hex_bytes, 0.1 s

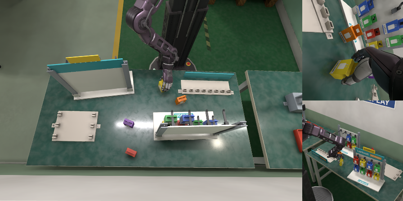R 113 856 422, -35 93 -14, 36 0 -93, 65, tips 13 0 105, 18 78 106, 3 78 105, -10 78 102, -23 78 90. Base. Camera 920, 4 94 34, 100 -4 0

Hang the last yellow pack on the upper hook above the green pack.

8007FC80C80080080030E800800800800800800800800800800800800800800800800800800
